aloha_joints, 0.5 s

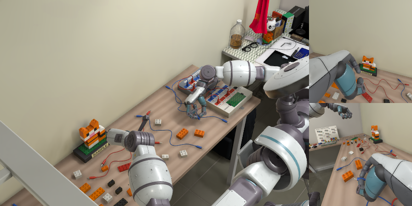R joints 78 50 -60 98 113 -67 -16, 608 -108 37, -56 31 -77, 47 88 1, 0, tips 24 44 133, 28 69 135, 9 56 79. L joints 144 93 -109 128 67 -54 85, 637 399 277, 29 -50 -82, -87 -50 0, 6, tips 24 -39 134, 26 -77 136, 8 -54 93. Torso joints 422. Camera -244 1157 1560, 50 -54 -68, -74 -67 -1
[2.520, 1.631, -1.900, 2.240, 1.170, -0.935, 1.481, 0.05, 0.024, -0.039, 0.134, 0.026, -0.077, 0.136, 0.008, -0.054, 0.093, 1.367, 0.866, -1.049, 1.717, 1.980, -1.176, -0.278, 0.00, 0.024, 0.044, 0.133, 0.028, 0.069, 0.135, 0.009, 0.056, 0.079, 0.422]

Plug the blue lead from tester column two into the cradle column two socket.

[2.521, 1.631, -1.900, 2.240, 1.170, -0.935, 1.481, 0.05, 0.025, -0.038, 0.134, 0.026, -0.077, 0.136, 0.008, -0.055, 0.093, 1.451, 0.972, -1.040, 1.906, 1.799, -1.130, -0.141, 0.00, 0.025, 0.048, 0.131, 0.028, 0.065, 0.133, 0.009, 0.056, 0.079, 0.422]
